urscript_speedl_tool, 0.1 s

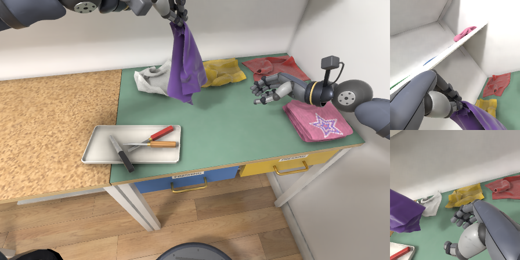R 187 383 437, -84 55 4, 5 0 100, 40, tips 15 19 124, 21 74 126, 4 74 126, -12 75 121, -28 77 109. L -32 182 472, 37 82 44, -53 57 -63, 0, tips 14 -40 125, 19 -52 126, 4 -50 125, -12 -47 122, -28 -49 109. Base. Head 5 52. Camera 1343, 0 79 62, 100 0 0

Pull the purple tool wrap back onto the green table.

speedl(in_tool([0.000, 0.000, 0.000, 0.00, 0.00, 0.00]), a=5) # right
rq_move(149) # right
set_thumb([0.000, 0.000, 0.000]) # right
set_index([0.000, 0.000, 0.000]) # right
set_middle([0.000, 0.000, 0.000]) # right
set_ring([0.000, 0.000, 0.000]) # right
set_little([0.000, 0.000, 0.000]) # right
speedl(in_tool([0.000, 0.000, 0.000, 0.00, 0.00, 0.00]), a=5) # left
rq_move(255) # left
set_thumb([0.000, 0.000, 0.000]) # left
set_index([0.000, 0.000, 0.000]) # left
set_middle([0.000, 0.000, 0.000]) # left
set_ring([0.000, 0.000, 0.000]) # left
set_little([0.000, 0.000, 0.000]) # left
set_base([0.000, 0.000, 0.00])
set_head([0.00, 0.00])
